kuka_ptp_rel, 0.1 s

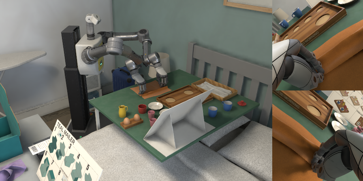R joints 112 71 -122 128 -115 77 -49, 491 -317 15, 1 -1 -100, 66 -75 1, 0, tips 19 50 130, 24 60 134, 7 60 134, -11 58 131. L joints 96 21 -94 91 63 -43 57, 641 -197 15, 1 -1 -100, -65 76 -1, 0, tips 19 -49 131, 24 -60 134, 6 -59 134, -12 -58 132. Torso joints 553. Base. Camera 607 -2114 978, -8 88 -47, 100 8 -1

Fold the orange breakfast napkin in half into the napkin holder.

R: SET_thumb({thumb_x -0.2, thumb_y -2.7, thumb_z 0.5})
R: SET_index({index_x 0.3, index_y 1.1, index_z 0.0})
L: PTP_REL {A1 0.00, A2 -0.03, A3 0.00, A4 -0.06, A5 0.05, A6 0.01, A7 -0.05}
